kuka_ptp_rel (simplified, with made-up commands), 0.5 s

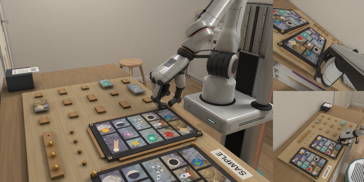R joints -24 -25 144 -40 35 40, 439 127 25, 1 1 -100, 100 -3 1, 0, tips 24 52 154, 26 79 157, 9 63 89, -14 61 80, -31 59 72. Torso joints 381. Base. Camera 910 821 442, -41 -82 -39, -89 45 0

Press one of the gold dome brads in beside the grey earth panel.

PTP_REL {A1 -0.07, A2 -0.87, A3 -1.55, A4 1.46, A5 2.42, A6 -3.05}
SET_thumb({thumb_x -6.2, thumb_y -31.5, thumb_z 17.0})
SET_index({index_x -6.0, index_y 28.0, index_z 18.2})
